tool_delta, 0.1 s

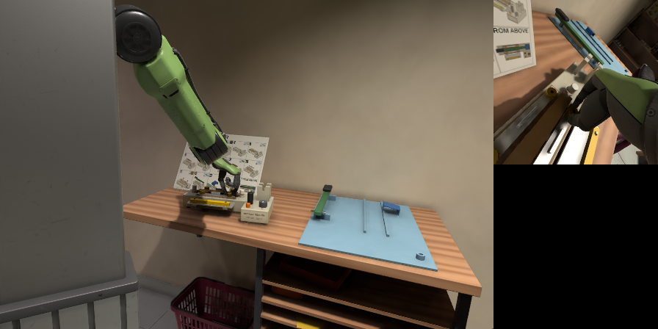R -53 337 1128, 0 100 -4, 100 0 -3, 5, tips 14 32 124, 16 61 124, 7 44 69, -10 41 61. Base. Camera 1235, 1 20 98, 100 -4 0

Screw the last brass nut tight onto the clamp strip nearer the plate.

R499500499501502509495t505533484i505469484m500500498r500501497
